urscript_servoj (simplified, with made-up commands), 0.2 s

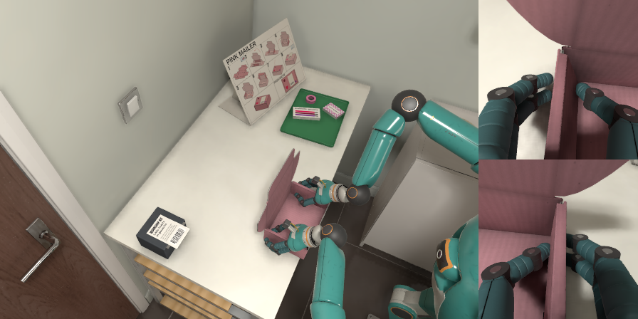R joints 119 46 -122 112 -151 68 26, 599 -139 828, 78 -11 -62, 2 -98 20, 4, tips 0 -16 143, 12 7 147, -12 3 142. L joints 84 43 -71 104 -155 80 -5, 614 76 832, 73 3 -69, 2 -100 -2, 27, tips 0 30 146, 12 -14 147, -12 -14 147. Torso joints 421. Base. Camera 487 572 1880, 28 -55 -78, -89 -45 0
right: servoj([2.0716, 0.8006, -2.1292, 1.9506, -2.6359, 1.1814, 0.4492])
right: rq_move(247)
right: set_thumb([0.000, -0.016, 0.143])
right: set_index([0.012, 0.007, 0.147])
right: set_middle([-0.012, 0.003, 0.142])
left: servoj([1.4733, 0.7514, -1.2411, 1.8148, -2.7046, 1.4023, -0.0810])
left: rq_move(201)
left: set_thumb([0.000, 0.030, 0.146])
left: set_index([0.012, -0.014, 0.147])
left: set_middle([-0.012, -0.014, 0.147])
set_torso([0.421])
set_base([0.000, 0.000, 0.0000])

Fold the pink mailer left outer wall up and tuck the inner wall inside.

right: servoj([2.0430, 0.7871, -2.1470, 1.9567, -2.7184, 1.2221, 0.4873])
right: rq_move(255)
right: set_thumb([0.000, 0.005, 0.133])
right: set_index([0.012, -0.018, 0.133])
right: set_middle([-0.012, -0.007, 0.137])
left: servoj([1.4594, 0.7646, -1.2307, 1.8117, -2.7122, 1.3740, -0.0680])
left: rq_move(212)
left: set_thumb([0.000, 0.029, 0.146])
left: set_index([0.012, -0.008, 0.147])
left: set_middle([-0.012, -0.008, 0.147])
